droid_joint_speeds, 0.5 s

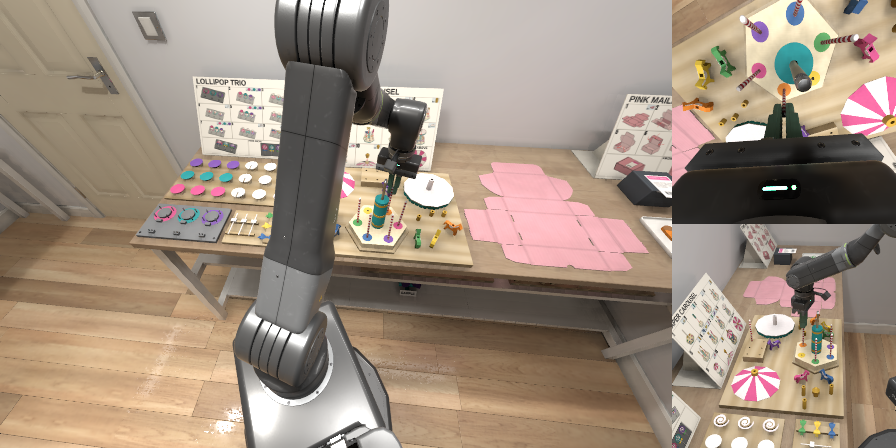R joints 45 37 83 0 60 0, 372 -409 152, 0 0 -100, 71 71 0, 5. Torso joints 428. Camera -98 -31 685, 59 -24 -77, -38 -92 0

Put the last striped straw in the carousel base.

[0.00, 0.00, 0.00, 0.00, 0.00, 0.00, 0.86, 0.000]
